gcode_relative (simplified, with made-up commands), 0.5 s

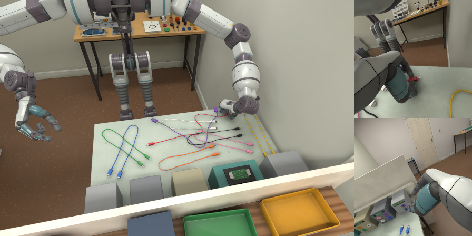R 628 -320 289, 45 71 -54, 86 -50 5, 16, tips 21 32 153, 23 83 155, 8 54 93. L 430 543 -1, -10 14 -98, 84 54 -1, 2, tips 23 -40 133, 27 -70 136, 9 -55 79. Base. Camera 1180 28 943, -63 17 -76, 21 98 4

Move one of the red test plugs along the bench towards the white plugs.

T1 G91 G1 X0.0 Y0.0 Z0.0 A0.0 B0.0 C0.0 S16.4
T2 G91 G1 X0.0 Y0.0 Z0.0 A0.0 B0.0 C0.0 S21.3
T2 M100 (thumb) 2.0 15.2 1.3
T2 M100 (index) -2.3 -14.8 -1.3
T2 M100 (middle) 0.0 2.2 9.2
